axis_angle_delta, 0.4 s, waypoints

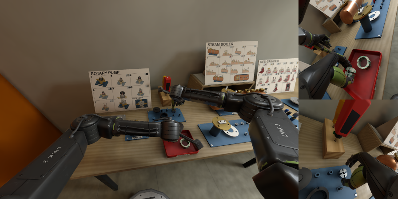R 587 -263 60, 0 1 -100, 78 -62 0, 43, tips 15 18 124, 24 76 125, 6 76 125, -10 40 66, -21 39 60. L 364 -191 55, 0 0 -100, -76 65 0, 27, tips 15 -25 124, 24 -67 125, 7 -67 125, -10 -42 56, -22 -42 51. Base. Head -8 40. Camera 107 -14 560, 76 -10 -65, -14 -99 0

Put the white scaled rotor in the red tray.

right position: 0.0 0.0 0.0; gripper: 4.4; thumb: 0.0 -0.1 0.0; index: 0.1 0.0 0.0; middle: 0.0 0.0 0.0; ring: 0.0 0.0 0.0; little: 0.0 0.0 0.0
left position: -0.1 0.2 -2.9; rotation: -0.57 0.36 -0.74 0.6; gripper: 1.2; thumb: 0.0 -0.7 -0.1; index: -0.1 0.4 -0.1; middle: -0.1 0.4 -0.1; ring: 0.0 0.0 0.0; little: 0.0 0.0 0.0
base: 0.0 0.0 0.0
